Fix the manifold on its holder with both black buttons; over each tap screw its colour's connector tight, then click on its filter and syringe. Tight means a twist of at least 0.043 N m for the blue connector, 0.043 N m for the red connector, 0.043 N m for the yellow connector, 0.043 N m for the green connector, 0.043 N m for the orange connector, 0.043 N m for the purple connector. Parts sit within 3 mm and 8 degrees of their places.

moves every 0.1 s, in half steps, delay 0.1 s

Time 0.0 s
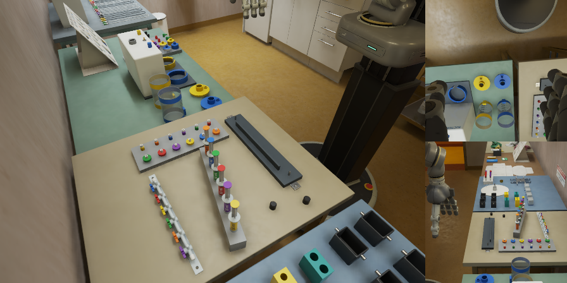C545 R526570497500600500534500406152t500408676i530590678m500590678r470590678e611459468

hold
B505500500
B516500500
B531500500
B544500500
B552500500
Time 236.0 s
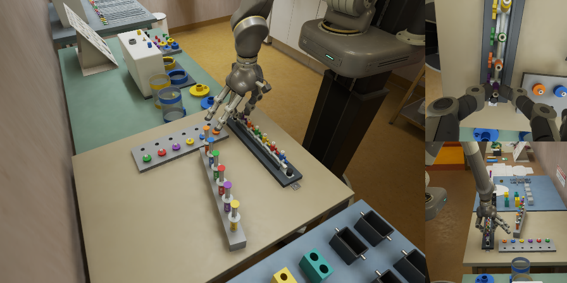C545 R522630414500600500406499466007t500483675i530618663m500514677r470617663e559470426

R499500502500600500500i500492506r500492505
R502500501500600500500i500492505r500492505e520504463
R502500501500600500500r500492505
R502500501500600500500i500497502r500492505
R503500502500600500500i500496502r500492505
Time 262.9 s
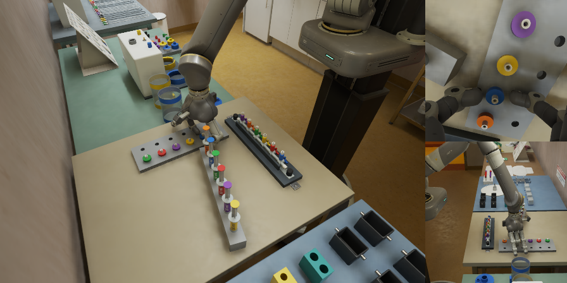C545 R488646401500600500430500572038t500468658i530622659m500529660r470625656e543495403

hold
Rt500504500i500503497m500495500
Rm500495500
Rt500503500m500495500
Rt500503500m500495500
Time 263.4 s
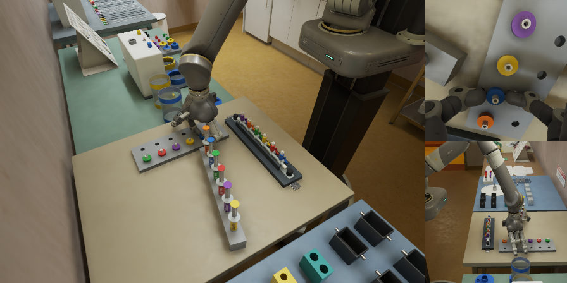C545 R488646401500600500430500572026t500473658i530621660m500523660r470625656e543495403

Rt500500499m500498499r500499501
Rt500502498i500501499m500495497r500494505
R500502500t500505497i500497503m500491495r500493506
R500498500i500493505r500493506
R500484500t500507497i500492506m500490496r500492506
R500468500i500492506r500492506
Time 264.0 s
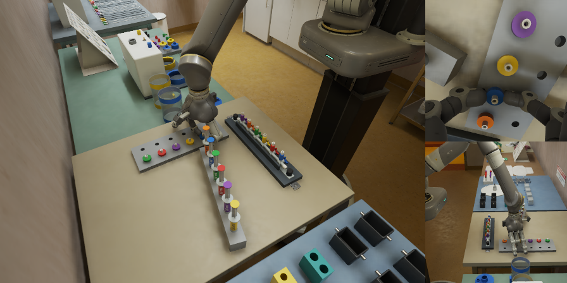C545 R488646401500600500430500572022t500475657i530617664m500520659r470619662e543495403

R503448499t500506498i500492505r500492506
R509432497i500494504r500492505
R523418487500496500500r500492505
R541414477500494500500i500496502r500493504
R567430463501492498500i500497502r500493504
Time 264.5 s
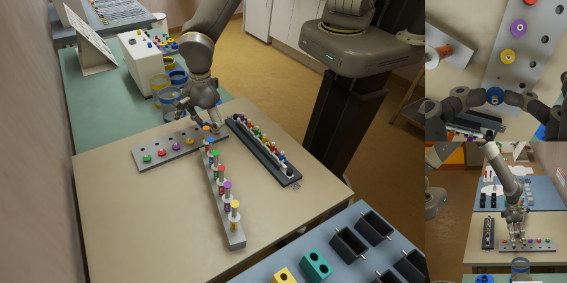C545 R490630400500600500429500571021t500475657i530607671m500520659r470606671e553485405

R586452453501488498500
R596476445501488498500i500497501r500495502
R601494444501488498500i500499500
R603500445501486498500i500499500r500497501
R601500444500486500500i500496502r500496501
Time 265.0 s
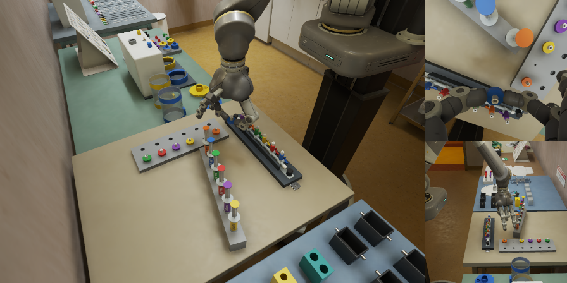C545 R513619387500600500423500563021t500475657i530601674m500520659r470598675e573473407

R594502447500488500500
R588506453501490498500
R575510458499490497500
R564516465499492497500
R547524476500494500500
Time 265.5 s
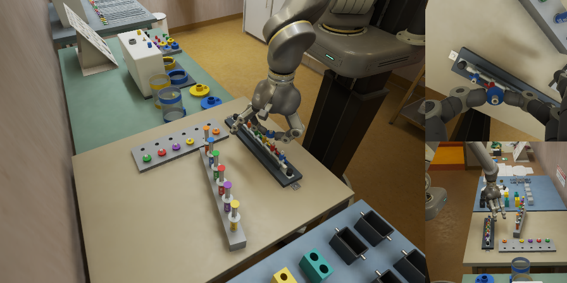C545 R539620373500600500416500554021t500475657i530598675m500520659r470594676e587470404

R532530485
R515528491498498499500e500514478
R504522498e494512484
Ri500498500
R499502502
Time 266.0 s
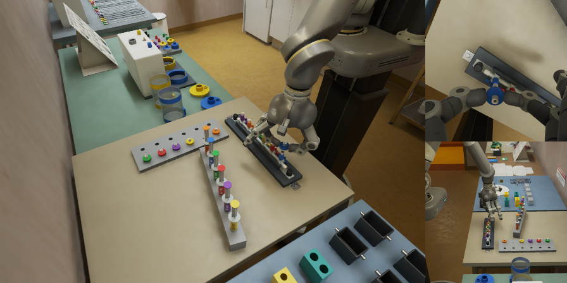C545 R547627368500600500414500551021t500475657i530598675m500520659r470594676e589474399

Ri500498501
hold
hold
R500504500
R500506500501500503500
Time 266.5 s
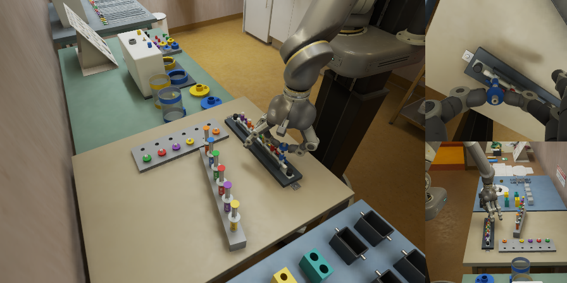C545 R546628369500600500414500551021t500475657i530595676m500520659r470594676e588474399

R500508500
R502510501500500500500
R500510500
R500508500
R500506500
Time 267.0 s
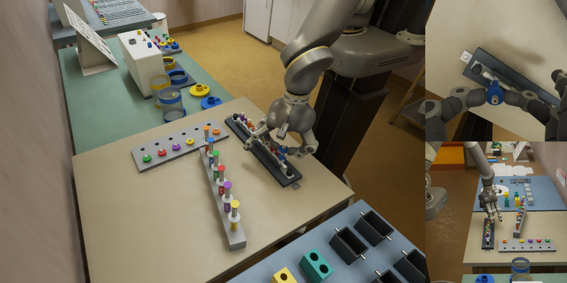C545 R546630368499600500414499551021t500475657i530595676m500520659r470594676e588475397

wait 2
Rt500503499m500495498
Rt500500501m500499500
Rt500498500m500501500
Rt500497500m500502500
Rt500496500m500504500
Rt500494500i500508496m500507500r500509496
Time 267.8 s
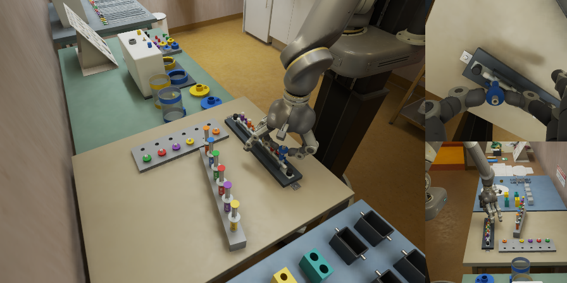C545 R547631368499600500414499552027t500472657i530595676m500522659r470594676e587476397

Rt500497500i500517491r500519490
Ri500521487
Ri500518487m500501501r500519488
Rt500500501i500510492r500513491
R500492500i500509493r500510492
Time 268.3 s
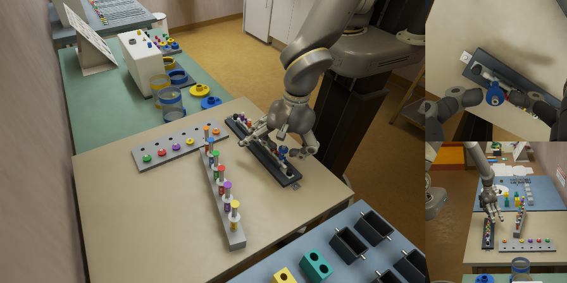C545 R547631368499600500414499552036t500469657i530615665m500528660r470620661e587476397

R500482500
R503474499
R503472499501500498500i500504496r500504496
R503478499
Ri500502498
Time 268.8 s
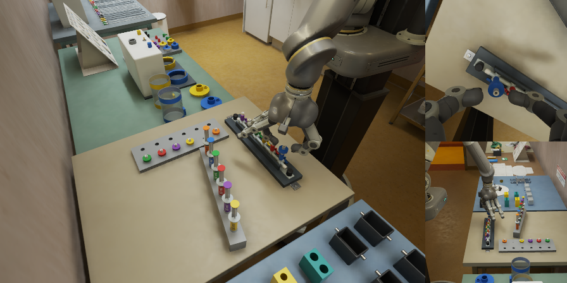C545 R547624368500600500414500552035t500469658i530624658m500528660r470622660e590472400

hold
hold
Rt500509500m500491500r500503497
R498502499t500512500m500488500
Rt500512500
R500504500t500502498i500498502m500495497r500503498
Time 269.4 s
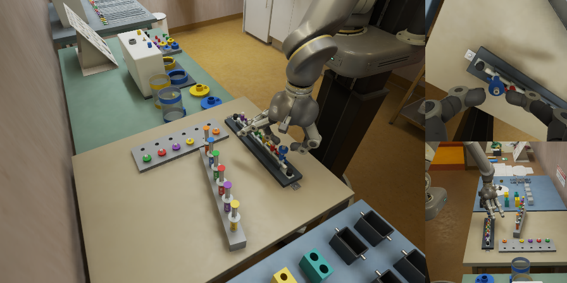C545 R547625368500600501414500552019t500477658i530625657m500520661r470621660e590473400

Rt500498500i500501500m500497500r500504496
R499502502t500501500
R499502502
R500504500t500502499i500499501m500497499r500501500
R500506500t500507496i500497503m500489494r500495504
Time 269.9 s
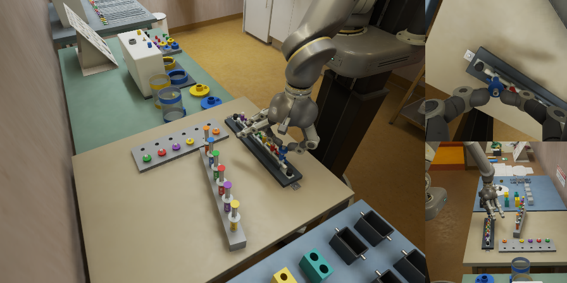C545 R547625368500600501414500552012t500480658i530625657m500515660r470624657e589473399

R500508500t500502500i500500499m500501500r500501500
R500510500i500501499r500501499
R500512500m500506503
R500512500
R501514503m500503502
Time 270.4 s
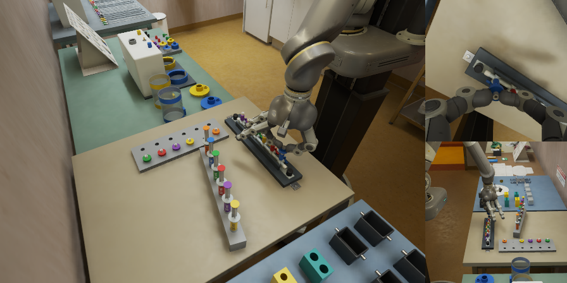C545 R547627368500600500414500552008t500483657i530625657m500514659r470624657e589474398

R501518503
R501522503m500503503
R501526503t500500502i500499501m500500502r500499501
R501530503t500502501i500496503m500495500r500495504
R501530503t500506499i500493506m500490497r500493506
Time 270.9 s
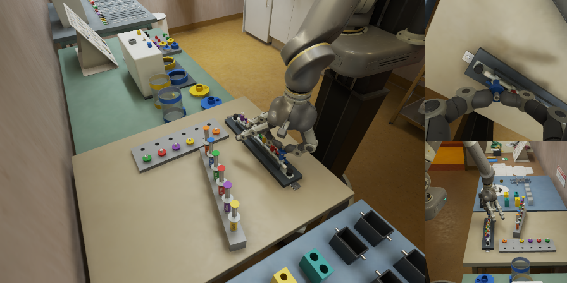C545 R547628368500600500414500552009t500483655i530625657m500515657r470624657e588475397

R498502499500500500500t500510497i500493506m500484494r500492506
R497500501t500511497i500492506m500482493r500492506
Ri500492506m500483491r500492506
R502504501t500510496i500492506m500482491r500492505
Rt500511495i500492505m500482490r500492505
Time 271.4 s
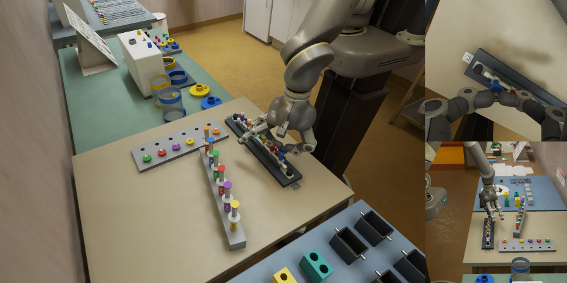C545 R547628368500600500415500552003t500486655i530614666m500512657r470613666e588474398

Ri500492505r500492505
Rt500510495r500492504
R502502501501500498500t500505498i500501500m500491496r500498501
R502498501t500499500i500504497m500499500r500505497
R502496501500502500500t500498500m500501500
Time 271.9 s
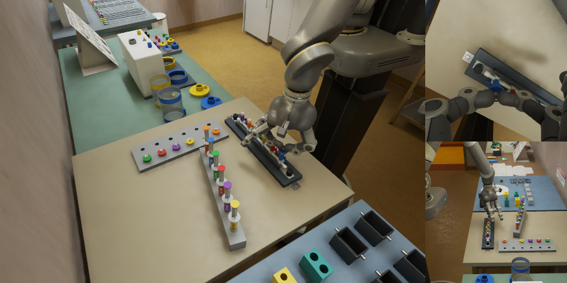C545 R547628368500600500414500552003t500486655i530607671m500512658r470603672e588474398

Rt500497500m500503500
R500488500t500496500i500502499m500504500
R500474500t500491501i500506497m500509501r500506496
R496454502t500486503i500510493m500514501r500511493
R491436503t500487503i500511492m500512501r500511492
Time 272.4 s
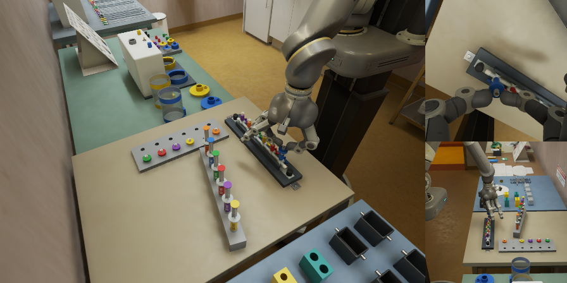C545 R547625368500600500415500553012t500481656i530611668m500517658r470609668e590472400

R470428506500498500500i500509493r500510493
R441426509501496498500i500506495m500503501r500506495
R415440513501494498500t500498500i500503497r500504496
R396464516501494498500r500502498
R385484518502494501500i500502498
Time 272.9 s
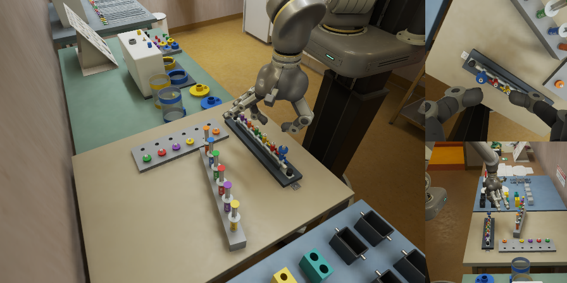C545 R535606370500600500413500550037t500469658i530623659m500529660r470623658e590466411

R383496519502494501500i500504496
R383500519500494500500
R383500519500494500500
R384500520500492500500i500503497
R384500520499492502500
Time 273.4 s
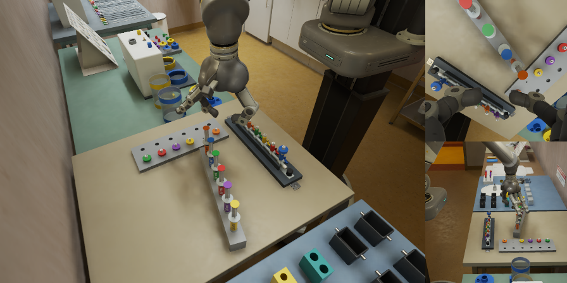C545 R502604375501600501411501545038t500468658i530622660m500529660r470624657e573473406

R384502520499494502500
R384504520499494502500i500503497
R390522519499494502500
R399546515499494502500
R420570512499496502500i500503497
